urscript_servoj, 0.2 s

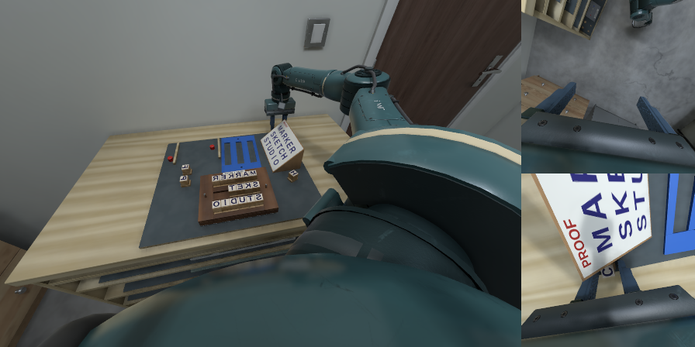R joints 91 66 -100 55 -84 83 -156, 486 -581 38, 1 0 -100, 58 82 0, 36. L joints 98 89 -84 114 -84 102 -82, 349 430 147, 1 -1 -100, -95 30 -1, 110. Torso joints 365. Base. Head -46 46. Camera 85 -58 434, 48 -50 -72, -72 -69 0
servoj([1.5940, 1.1448, -1.7439, 0.9555, -1.4732, 1.4475, -2.7231]) # right
rq_move(172) # right
servoj([1.7150, 1.5569, -1.4638, 1.9870, -1.4657, 1.7844, -1.4328]) # left
rq_move(0) # left
set_torso([0.365])
set_base([0.000, 0.000, 0.0000])
set_head([-0.8059, 0.7982])

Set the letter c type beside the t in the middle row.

servoj([1.5866, 1.1447, -1.7434, 0.9561, -1.4716, 1.4395, -2.7231]) # right
set_head([-0.8038, 0.7980])
